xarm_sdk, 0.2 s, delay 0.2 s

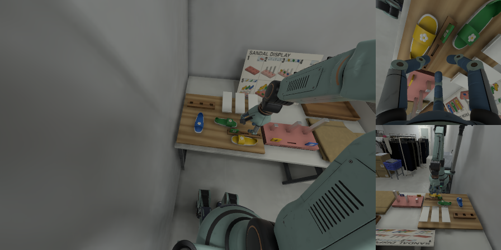R 410 -52 918, 11 -2 -99, 99 -1 11, 39, tips 0 -27 146, 24 14 147, -23 14 147. Base. Camera 43 219 1465, 52 7 -85, 13 -99 0
arm.set_servo_cartesian([409.9, -51.7, 917.5, 173.8, 1.1, 89.5])
arm.set_gripper_position(232)
arm.move_thumb(0.0, -27.4, 146.1)
arm.move_index(23.7, 14.1, 146.9)
arm.move_middle(-23.3, 13.8, 146.7)
base.move(0.0, 0.0, 0.0)

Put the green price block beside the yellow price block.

arm.set_servo_cartesian([413.3, 2.8, 890.6, 180.3, 0.1, 89.6])
arm.set_gripper_position(231)
arm.move_index(23.9, 14.2, 147.0)
arm.move_middle(-23.5, 14.0, 146.8)
base.move(-0.3, -0.1, 0.0)
